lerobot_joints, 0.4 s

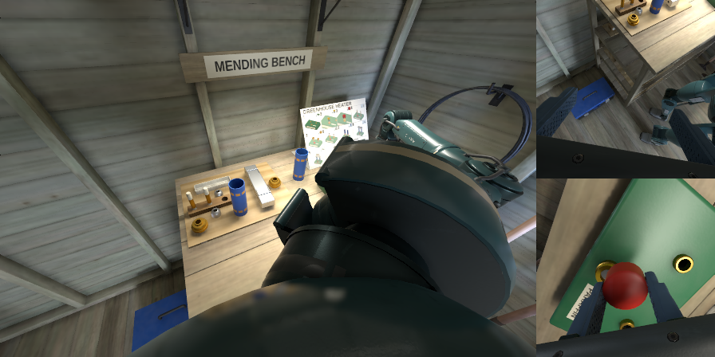R joints 112 130 -101 72 -105 91 -156, 31 -740 140, 0 1 -100, 99 17 0, 46. L joints 40 78 -19 120 -60 79 -40, 377 246 345, 16 -67 -73, -98 -20 -2, 110. Torso joints 483. Base. Head -57 41. Camera 75 -71 579, 41 -63 -66, -84 -54 0
{"right_j1.pos": 112.0, "right_j2.pos": 129.8, "right_j3.pos": -101.3, "right_j4.pos": 71.9, "right_j5.pos": -104.8, "right_j6.pos": 91.5, "right_j7.pos": -156.1, "right_grip.pos": 42, "left_j1.pos": 40.0, "left_j2.pos": 77.9, "left_j3.pos": -18.9, "left_j4.pos": 119.5, "left_j5.pos": -60.3, "left_j6.pos": 79.2, "left_j7.pos": -39.6, "left_grip.pos": 100, "t1.pos": 483.5, "forward.pos": 0.0, "left.pos": 0.0, "turn_left.pos": 0.0, "pan.pos": -57.2, "tilt.pos": 41.2}

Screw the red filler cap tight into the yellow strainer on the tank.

{"right_j1.pos": 111.9, "right_j2.pos": 130.0, "right_j3.pos": -102.0, "right_j4.pos": 70.8, "right_j5.pos": -105.0, "right_j6.pos": 90.4, "right_j7.pos": -156.6, "right_grip.pos": 33, "left_j1.pos": 40.1, "left_j2.pos": 77.8, "left_j3.pos": -18.9, "left_j4.pos": 119.5, "left_j5.pos": -60.4, "left_j6.pos": 79.2, "left_j7.pos": -39.5, "left_grip.pos": 100, "t1.pos": 483.4, "forward.pos": -0.2, "left.pos": -0.1, "turn_left.pos": 0.0, "pan.pos": -57.1, "tilt.pos": 41.2}
